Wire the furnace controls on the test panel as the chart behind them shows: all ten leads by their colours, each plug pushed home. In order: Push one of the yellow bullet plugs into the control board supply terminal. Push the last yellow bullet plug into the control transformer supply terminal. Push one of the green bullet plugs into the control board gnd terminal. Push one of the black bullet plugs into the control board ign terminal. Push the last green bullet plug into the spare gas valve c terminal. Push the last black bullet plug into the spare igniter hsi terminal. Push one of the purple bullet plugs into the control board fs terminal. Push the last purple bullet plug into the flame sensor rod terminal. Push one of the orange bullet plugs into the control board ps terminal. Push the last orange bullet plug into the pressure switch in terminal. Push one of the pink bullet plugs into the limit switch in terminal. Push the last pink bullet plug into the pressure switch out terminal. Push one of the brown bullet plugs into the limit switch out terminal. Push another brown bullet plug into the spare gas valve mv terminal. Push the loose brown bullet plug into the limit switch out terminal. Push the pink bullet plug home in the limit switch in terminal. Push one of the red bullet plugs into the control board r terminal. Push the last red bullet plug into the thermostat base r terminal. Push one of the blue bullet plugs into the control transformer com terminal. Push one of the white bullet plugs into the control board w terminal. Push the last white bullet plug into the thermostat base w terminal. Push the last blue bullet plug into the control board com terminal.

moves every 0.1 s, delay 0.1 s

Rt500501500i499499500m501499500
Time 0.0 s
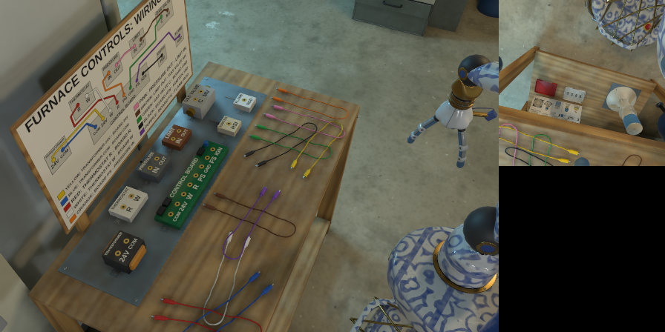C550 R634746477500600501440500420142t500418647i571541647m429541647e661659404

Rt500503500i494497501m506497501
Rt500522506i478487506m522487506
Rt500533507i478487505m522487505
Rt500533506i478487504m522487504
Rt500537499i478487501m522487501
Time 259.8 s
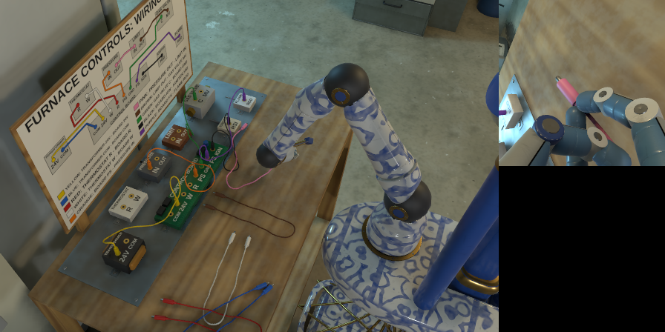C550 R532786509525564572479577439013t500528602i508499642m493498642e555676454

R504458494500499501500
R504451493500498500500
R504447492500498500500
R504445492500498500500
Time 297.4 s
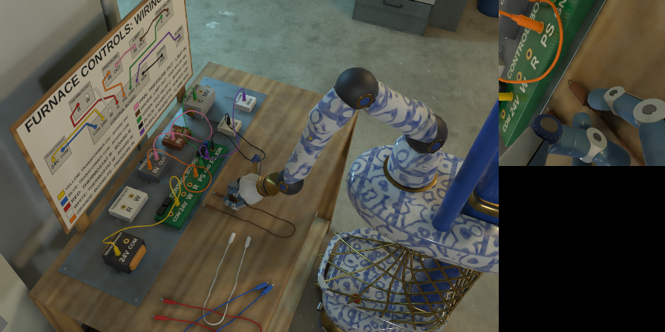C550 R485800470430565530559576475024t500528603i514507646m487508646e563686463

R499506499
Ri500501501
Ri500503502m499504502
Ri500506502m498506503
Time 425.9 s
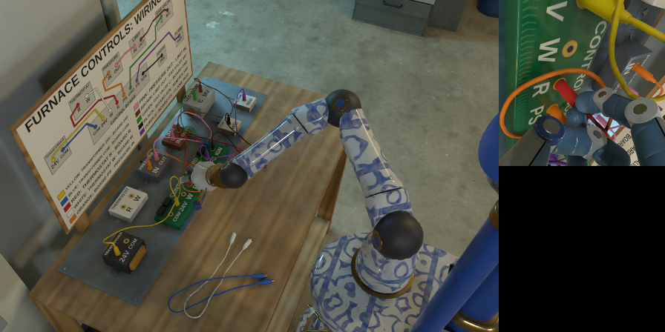C550 R456791479444567548449426544013t500528603i508498642m493498642e560711473

hold
Rt500500499i507504502m493504502
Ri512507502m488507502
Rt500501500i511506501m489506501
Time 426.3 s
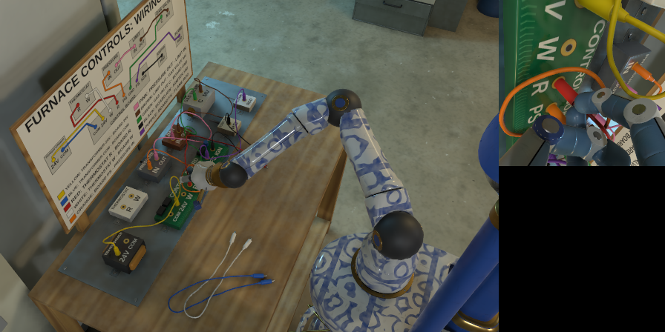C550 R456790479444567548449426544013t500528602i507498642m493498641e560711473

Rt500500501i512508503m488508503
Ri502504503m498504503
Ri498503503m503503503
Rt500500499i495501502
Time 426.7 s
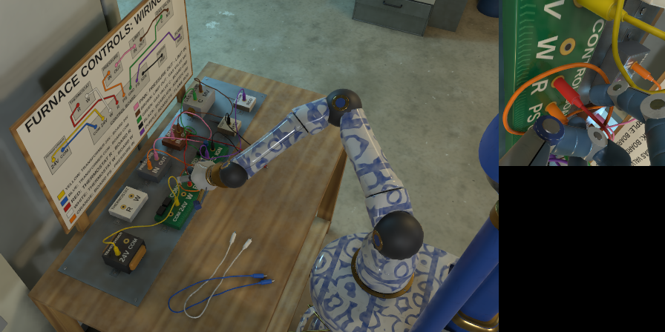C550 R456790479444567548449426543030t500528603i519506645m481506644e560711473

Rt500500498i495501501m505500501
hold
hold
Rt500500501m501500500
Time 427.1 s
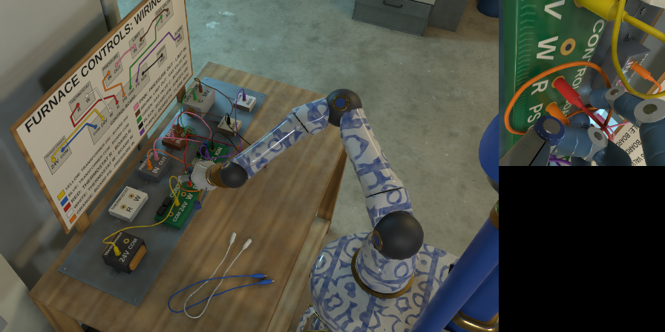C550 R456790479444567548449426543024t500528601i514508647m486507646e560711473

hold
R501499499
R505493496t500500501
R510485492
R516474487
R519463484
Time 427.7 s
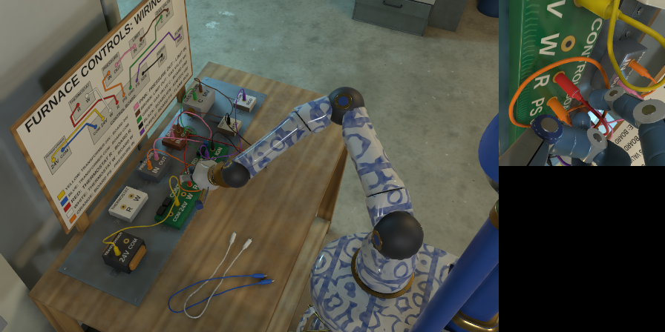C550 R459787477444567548449426543024t500528602i513508647m487507646e562708472

R522451484e525462485
R523443485e531459481
R528443486e537459477
R532449487e541463475
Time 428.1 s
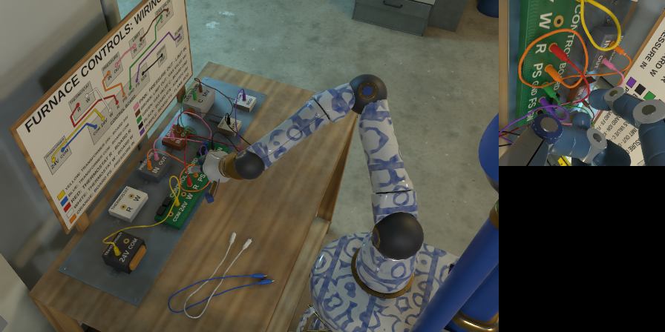C550 R468767470443567548449426543024t500528603i513508647m487507646e573692466

R534459488e542472478
R533469490e539481482
R528478492e532489487
R522485494e524495491
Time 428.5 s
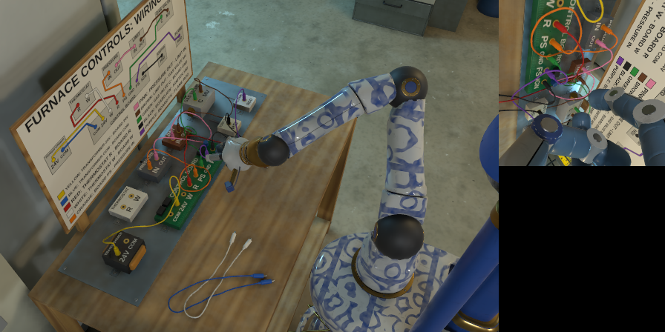C550 R482749465443567548449426543024t500528602i513508647m487507646e591680457

R512492497
hold
hold
hold
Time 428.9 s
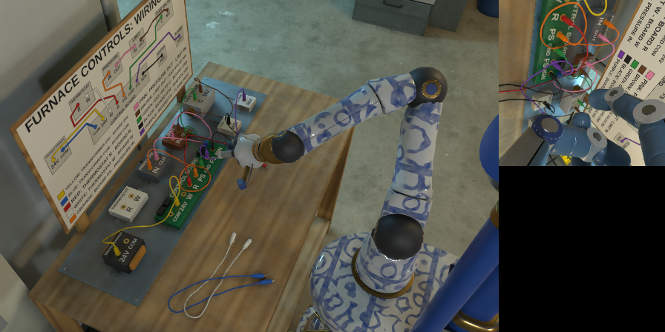C550 R488745464443567548449426543024t500528603i513508647m487507646e598679455

hold
R499498501500501500500
R498493503499501503500e502496495
R496486505499502507500e507494491
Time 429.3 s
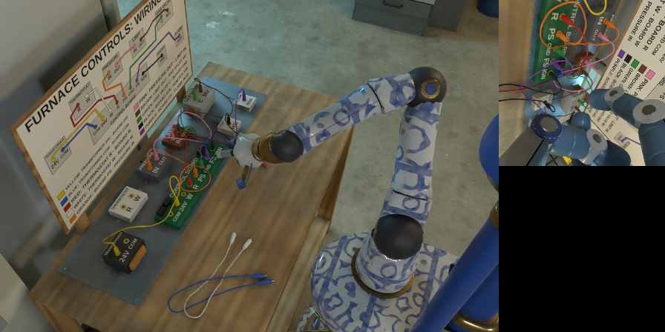C550 R488744464444567548449426544024t500528602i513508647m487507646e598678455

R494478506498503510500e510491486
R492471508497503513500e512488481
R490464509496503515500e513485476
R489458508496502517500e513483471
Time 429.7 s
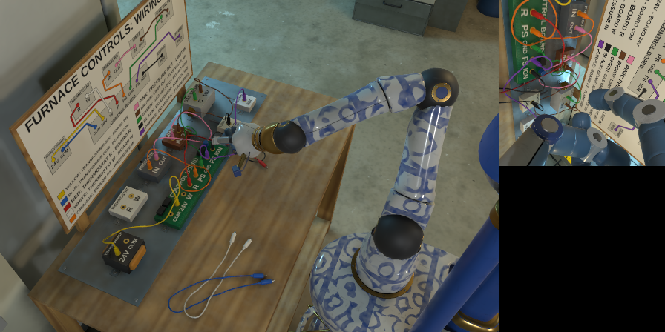C550 R484734467436559549464420549024t500528603i513508647m487507646e602674449

R488455506495501519500e511482466
R488452503495500519500e508481461
R487453500494498518500e503482458
R485457496493496517500e496483457
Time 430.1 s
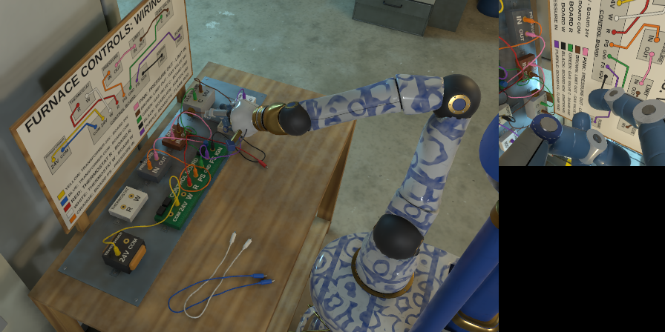C550 R479714469422544545486418555024t500528603i513508647m487507646e606666434

R483463492492494514500e488485457
R481472489490492511500e480486459
R479483487487490507500e472490464
R479495487485489502500e465493471
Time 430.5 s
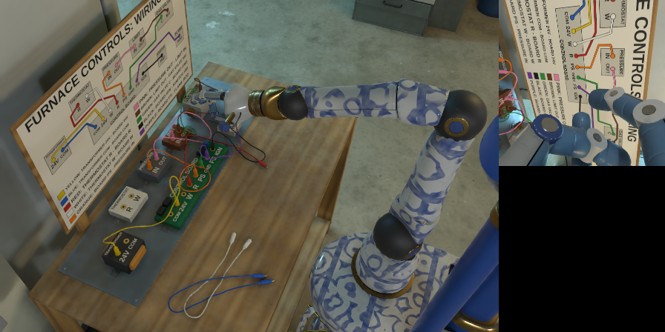C550 R471700464412534532495425566024t500528602i513508647m487507646e600660415

R480510488483488496500e457496479
R480522490484487491500e449500487
R480534493488485484500e442505497
R483548498493482476500e436512510
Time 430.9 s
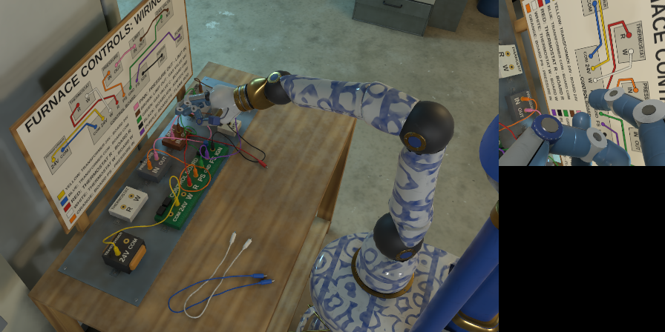C550 R462706459412547507476443579024t500528603i513508647m487507646e582658405

R491559507498480469500e435520523
R502565518501480465500e440527533
R515564529502482464500e448532541
R527560538502485465500e458535545
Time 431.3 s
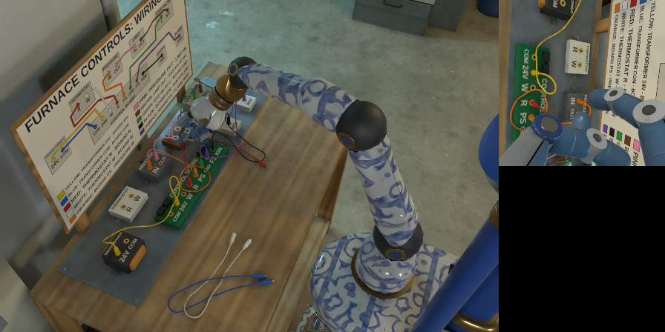C550 R461733463444582485433467567024t500528603i513508647m487507646e555666414

R536554544501489467500e467537547
R542546547500494469500e477538548
R545537548500497472500e485538546
R546530546499500475500e492537542
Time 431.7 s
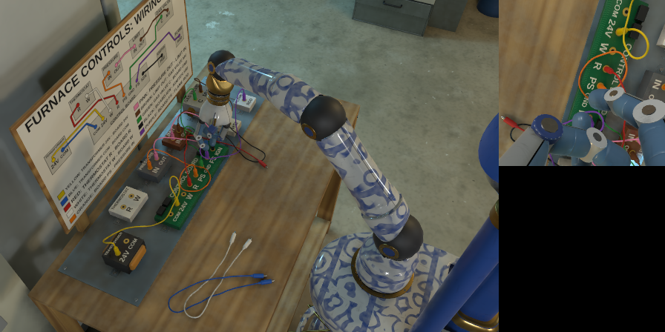C550 R478755482490598481418503556024t500528603i513508647m487507646e541681434

R543524540499502479500e497534537
R540519534499503483500e500529531
R534514528500503486500e502525524
R527510522500503489500e503520519
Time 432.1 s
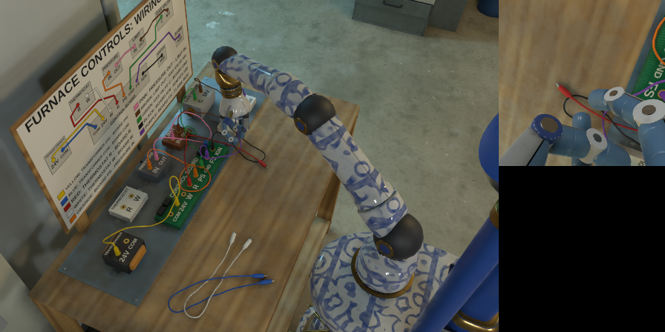C550 R497765499517596478424527559024t500528602i513508647m487507646e539695450

R519506515500502492500e502515513
R511503508500501496500
hold
hold
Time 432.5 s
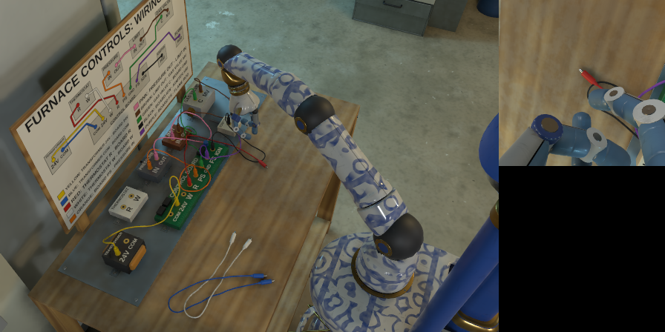C550 R505768504526594477428534561024t500528603i513508647m487507646e541702456

hold
hold
R501509501500501500500
R501519502500502499500
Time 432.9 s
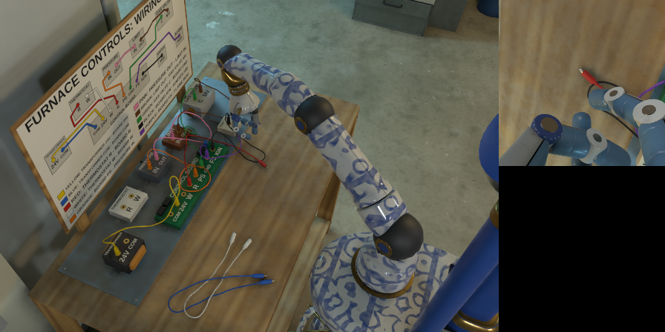C550 R504768504526594478428534561024t500528602i513508647m487507646e540702456

R500530504500504499500
R500537505500506499500
R501538506500507500500
R501534505500506500500
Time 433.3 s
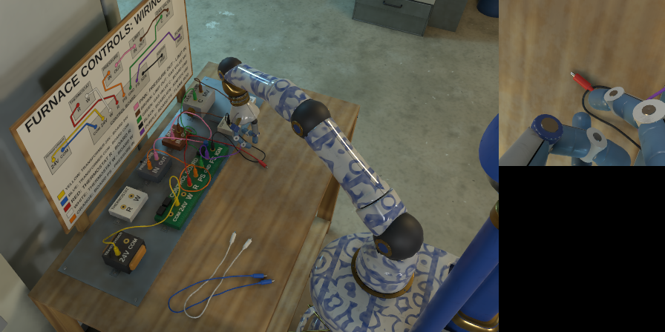C550 R505782506526593475434536566024t500528603i513508647m487507646e539707459

R501526504500504500500
R500518503500502500500
R500509501
R500503500
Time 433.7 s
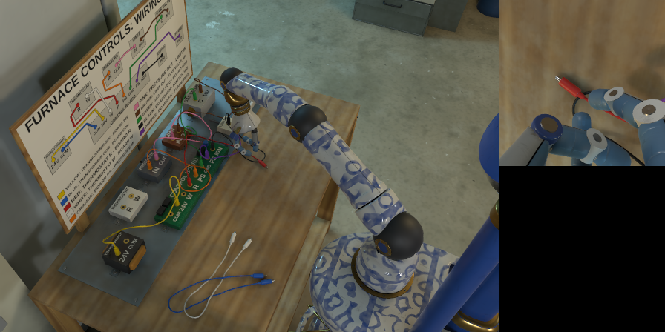C550 R505792508525593473437536569024t500528602i513508647m487507646e538715462

hold
hold
R507504497
R514510494
